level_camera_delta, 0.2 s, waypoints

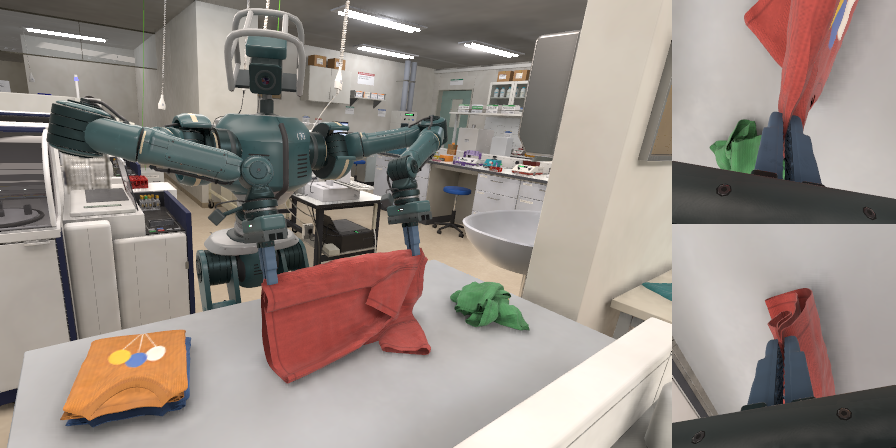R -109 311 677, 20 94 -27, -52 34 78, 4. L 216 310 887, 19 94 -29, -52 34 78, 4. Base. Camera 1292, 2 27 96, 100 -6 0

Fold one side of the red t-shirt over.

R490517515500500500502 L490516515500500500501 B500500500
